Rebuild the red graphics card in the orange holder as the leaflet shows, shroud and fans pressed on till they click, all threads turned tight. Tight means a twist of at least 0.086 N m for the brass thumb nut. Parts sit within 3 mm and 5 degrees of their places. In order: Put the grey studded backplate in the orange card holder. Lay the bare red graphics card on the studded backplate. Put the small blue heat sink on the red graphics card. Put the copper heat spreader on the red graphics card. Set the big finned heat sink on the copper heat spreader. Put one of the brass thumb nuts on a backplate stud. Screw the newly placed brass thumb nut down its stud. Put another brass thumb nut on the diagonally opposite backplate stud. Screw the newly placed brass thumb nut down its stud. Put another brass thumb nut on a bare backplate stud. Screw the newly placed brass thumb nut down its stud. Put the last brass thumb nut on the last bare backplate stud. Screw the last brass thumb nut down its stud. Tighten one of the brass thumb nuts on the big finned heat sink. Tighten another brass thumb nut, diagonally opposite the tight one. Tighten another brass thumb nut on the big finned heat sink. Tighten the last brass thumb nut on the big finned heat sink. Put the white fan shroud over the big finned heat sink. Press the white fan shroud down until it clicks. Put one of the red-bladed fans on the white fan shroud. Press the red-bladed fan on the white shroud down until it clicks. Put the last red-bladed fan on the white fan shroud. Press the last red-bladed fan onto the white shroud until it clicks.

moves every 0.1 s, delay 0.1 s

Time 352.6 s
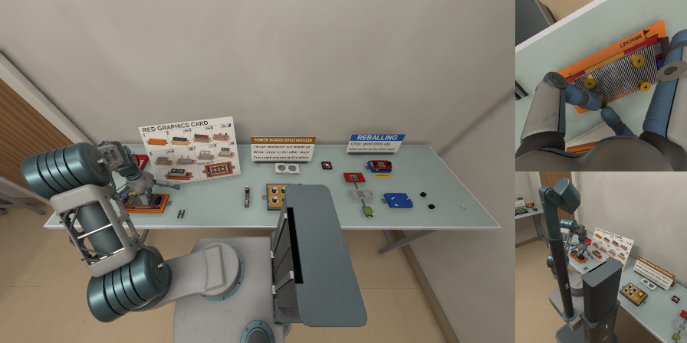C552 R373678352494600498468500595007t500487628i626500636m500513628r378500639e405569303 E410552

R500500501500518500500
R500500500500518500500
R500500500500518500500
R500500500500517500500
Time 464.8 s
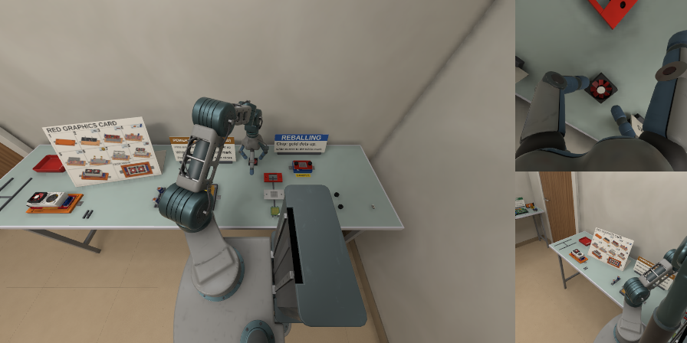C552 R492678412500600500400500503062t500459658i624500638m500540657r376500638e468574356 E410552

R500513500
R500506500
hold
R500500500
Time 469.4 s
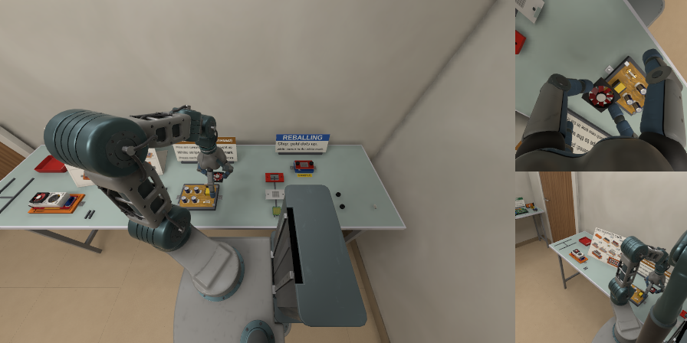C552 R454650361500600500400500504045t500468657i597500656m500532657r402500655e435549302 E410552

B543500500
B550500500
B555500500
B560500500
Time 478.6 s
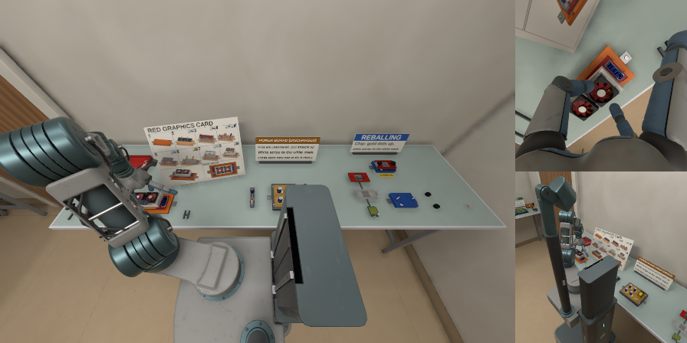C552 R378665346500600500500500400045t500471659i624500638m500535660r376500638e412554302 E410552

Rm500495499
Rm500495499
Rm500495499
Rm500495499
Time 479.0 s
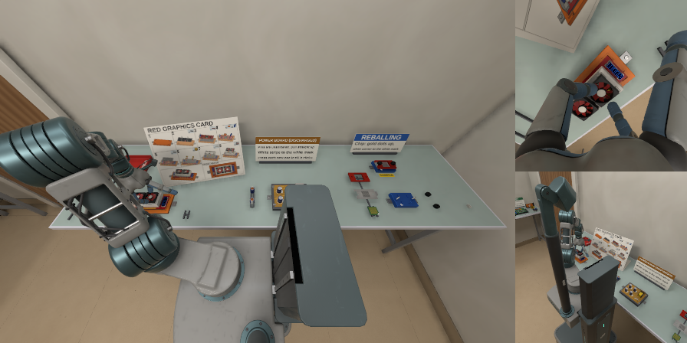C552 R378665346500600500500500400033t500478658i624500638m500530659r376500638e412554302 E410552

R500502500m500494499
R501505500
R501508500
R500509500
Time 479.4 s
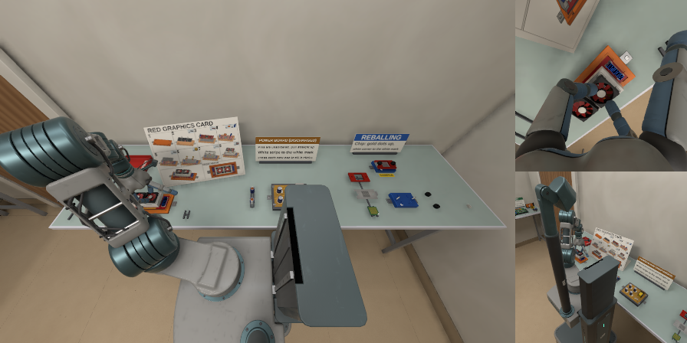C552 R378666346500600500500500400027t500478658i624500638m500523658r376500638e412554302 E410552

R500512500t500499500m500497500
R500515500m500496500
R500516500t500498500m500495500
Rm500494500
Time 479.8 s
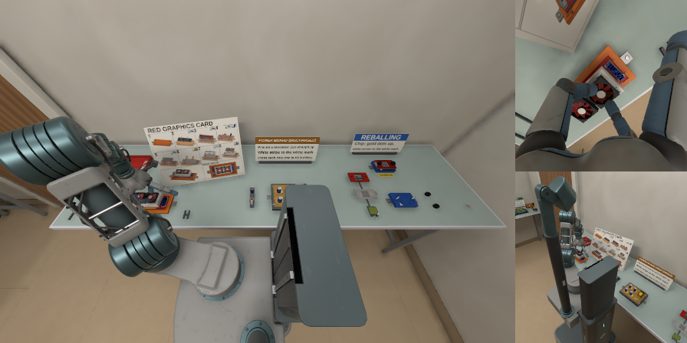C552 R377667346500600500500500400026t500478657i624500638m500523657r376500638e411554303 E410552

R501514501
R501512502t500501501m500494501
R500508502
R500504502
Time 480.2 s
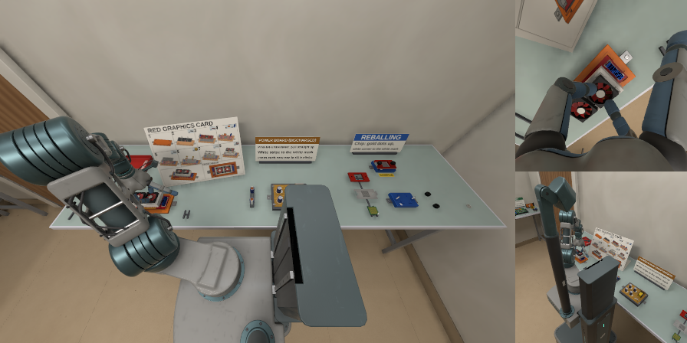C552 R378666346500600500500500400026t500477657i624500638m500522658r376500638e411554303 E410552

R500501502t500502500m500501499
R500498502t500502499m500502498
R500496501t500501500m500505498
Rm500502499
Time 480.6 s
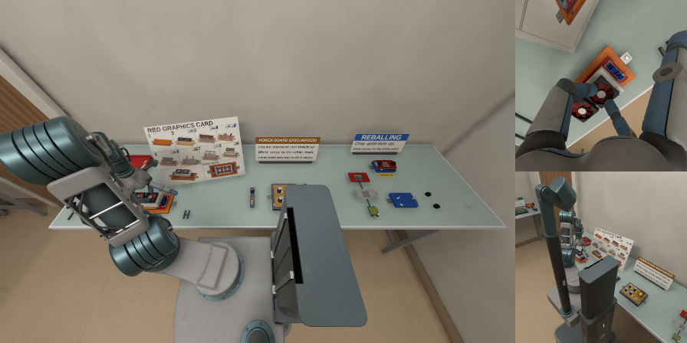C552 R378666346500600500500500400024t500479657i624500638m500522657r376500638e412554302 E410552

R500498500t500499500m500500501
hold
R500499500
Rm500499500
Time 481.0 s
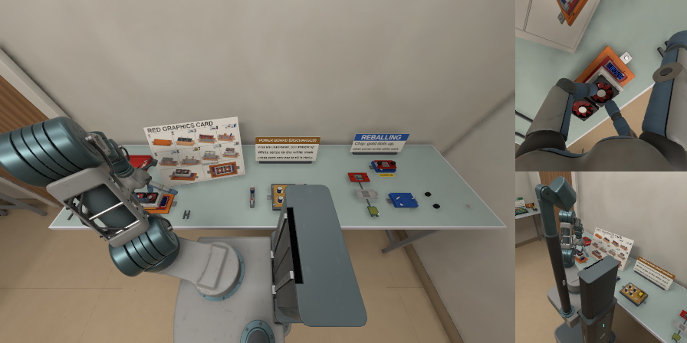C552 R378665346500600500500500400026t500478657i624500638m500523657r376500638e412554302 E410552

hold
hold
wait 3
R500493500t500488500m500512500
R500484500t500476500m500524500
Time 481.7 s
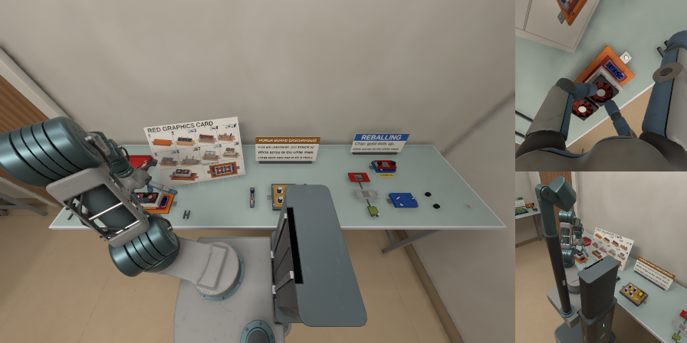C552 R378665346500600500500500400027t500477657i624500638m500523657r376500638e412554302 E410552

R500473499502501503500t500466500m500534500
R501465497505502507500t500469500m500532500e520490468
R502459493511503515500
R502457489516504522500
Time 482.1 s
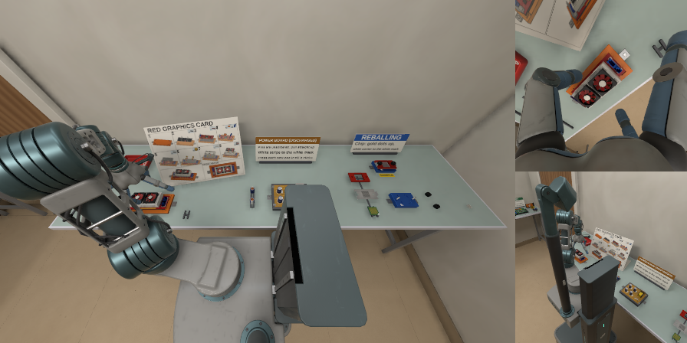C552 R378653345493600506498505400098t500441658i624500638m500557658r376500638e417551294 E410552

R503459488518504525500
R502464490516504524500
R501474493512503518500e511507451
R500483496507502511500m500501500e499505469
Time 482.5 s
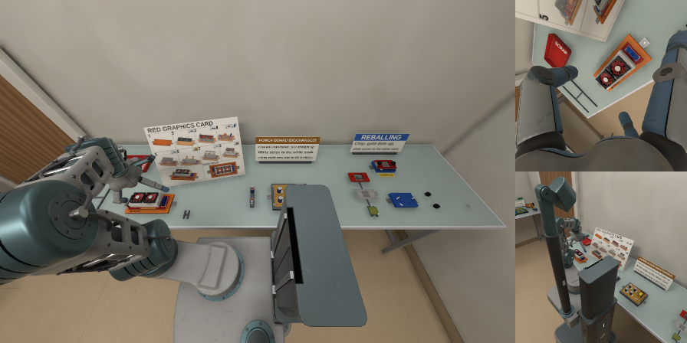C552 R378636342461587530486527405109t500436658i624500638m500564658r376500638e433550267 E410552

R500492498503501505500e497502485
R500498500501500502500
R500500501
hold
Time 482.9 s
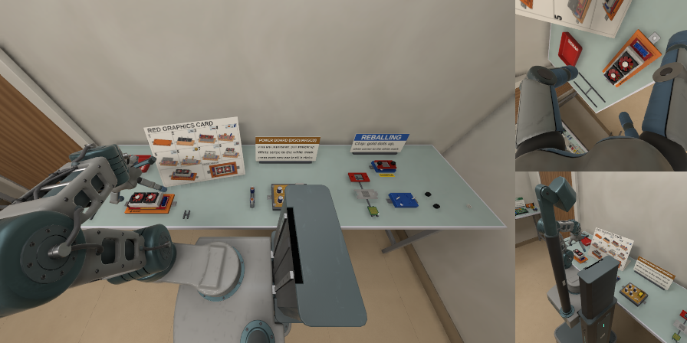C552 R378633341455583534483530406110t500436658i624500638m500564658r376500638e432551258 E410552

hold
hold
hold
hold
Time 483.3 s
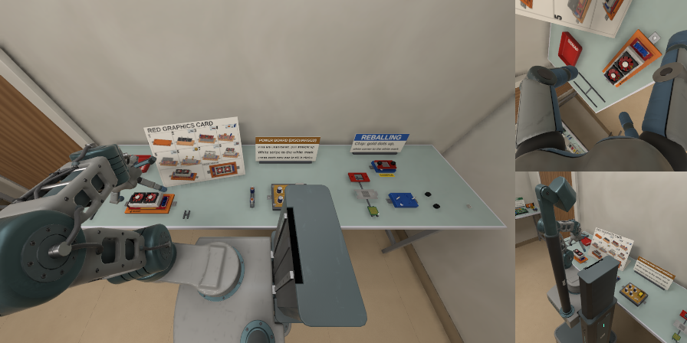C552 R378633341455583534483530406110t500436658i624500638m500564658r376500638e432551258 E410552

hold
hold
hold
hold
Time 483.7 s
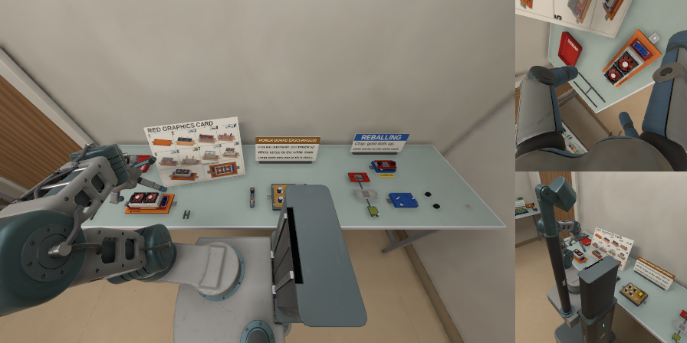C552 R378633341456583534483530406110t500436658i624500638m500564658r376500638e432551258 E410552

done
